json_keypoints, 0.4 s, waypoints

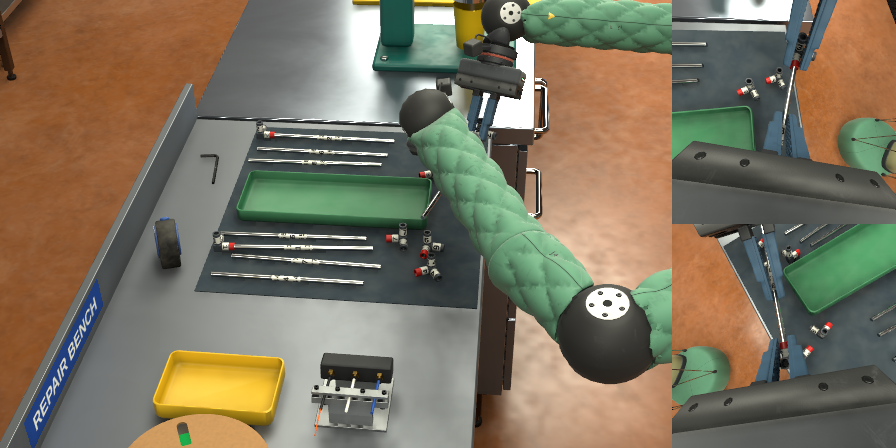R 865 416 980, -27 54 -80, 90 44 0, 12. L 824 497 970, 28 -55 -79, -89 -45 0, 7. Camera -307 1536 1990, 66 -46 -60, -60 -80 -5
{"right": {"points": [897.1, 350.9, 1075.0, 850.5, 408.9, 979.5, 879.6, 423.3, 979.6]}, "left": {"points": [791.1, 563.9, 1063.8, 812.3, 491.3, 969.7, 836.5, 503.6, 969.6]}}

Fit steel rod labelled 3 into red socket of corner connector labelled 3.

{"right": {"points": [891.4, 358.8, 1073.1, 848.9, 421.2, 979.2, 867.3, 430.4, 979.3]}, "left": {"points": [790.1, 562.8, 1061.9, 815.2, 490.2, 969.1, 833.1, 499.3, 969.1]}}
